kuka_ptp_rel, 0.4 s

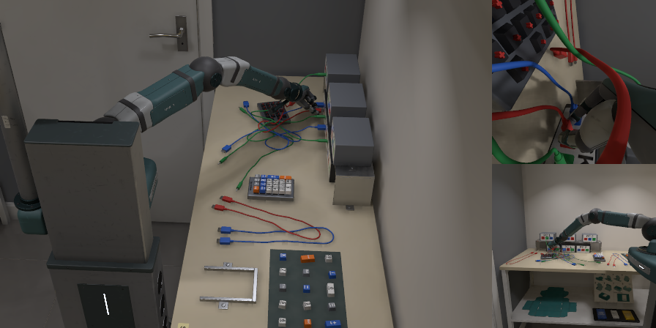R joints 42 74 51 -3 -52, 664 -571 35, 4 -67 -74, 99 -6 11, 5, tips 15 32 125, 16 57 126, 7 45 62. Torso joints 665. Base. Camera -1203 -419 1184, 80 4 -60, 5 -100 0

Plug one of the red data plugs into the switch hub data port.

PTP_REL {A1 0.07, A2 0.43, A3 -0.90, A4 0.47, A5 -0.03}
GRIP(0.0)
